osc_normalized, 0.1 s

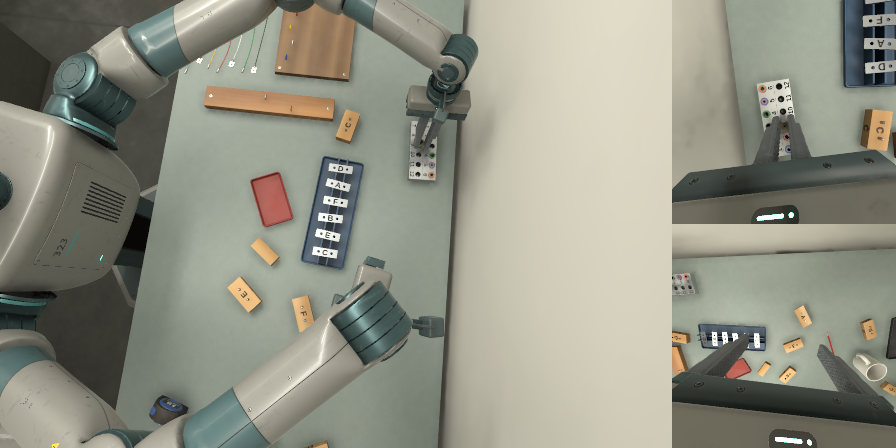R 664 -6 1085, 0 0 -100, 0 -100 0, 128. L 725 423 856, 5 -26 -97, -98 -21 1, 15. Base. Camera 613 16 1779, -4 16 -99, 96 29 1

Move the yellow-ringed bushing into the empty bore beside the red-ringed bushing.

[0.000, 0.000, 0.000, 0.000, 0.000, 0.000, -1.00, 0.000, 0.000, -0.013, 0.000, 0.000, 0.000, 0.86, 0.000, 0.000, 0.000]
